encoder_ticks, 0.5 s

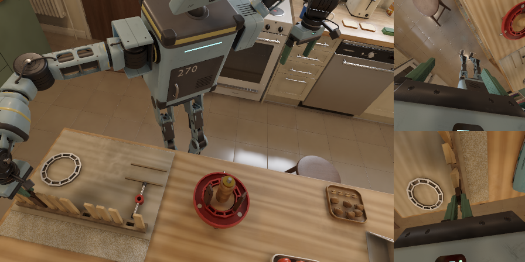R joints 89 97 -91 69 -83 77 -79, 260 -755 166, 1 0 -100, 77 -64 0, 10. L joints -2 142 39 108 142 -87 42, 352 251 495, 0 0 -100, 0 -100 0, 110. Torso joints 499. Base. Camera 799 -477 986, -49 36 -79, 50 86 9
3066,3154,1007,2837,1102,2928,1153,10,2027,3665,2494,3275,3664,1060,2522,110,499,0,0,2048

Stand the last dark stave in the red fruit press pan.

3075,3167,1044,2854,1084,2969,1162,0,2027,3664,2493,3276,3664,1059,2522,110,499,0,0,2048
